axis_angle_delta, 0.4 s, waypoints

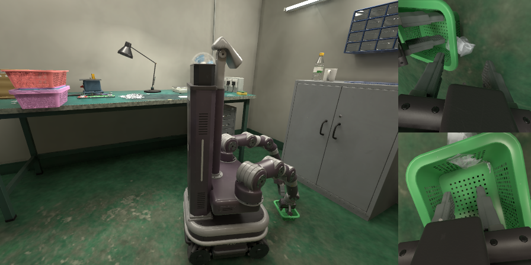R 489 123 20, 9 38 -92, 98 -21 1, 36. L 525 222 82, -1 -49 -87, 30 83 -47, 60. Base. Camera -261 -845 963, 12 94 -32, 99 -13 2

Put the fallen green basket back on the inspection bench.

right position: -1.1 -3.2 -0.7; rotation: -0.74 0.68 -0.04 0.6
left position: 0.0 0.0 0.0; rotation: 0.87 -0.49 -0.06 0.1
base: 0.0 0.0 0.0
